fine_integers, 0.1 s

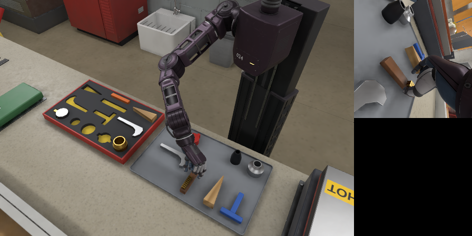R 515 154 46, 37 14 -92, -33 94 1, 26, tips 13 13 105, 13 65 105, 6 37 62, -8 33 55, -18 33 50. Base. Camera 861 504 849, -42 -54 -73, -78 62 0
51473,15356,4626,-4582,27043,1069,2555,1257,1300,10465,1272,6535,10528,567,3695,6215,-809,3347,5505,-1832,3283,5035,0,0,0

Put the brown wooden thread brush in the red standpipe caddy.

51414,15416,4083,-4572,27049,1071,2094,1257,1800,10465,1272,6035,10528,568,3695,6225,-816,3335,5438,-1820,3283,5046,7,1,-1
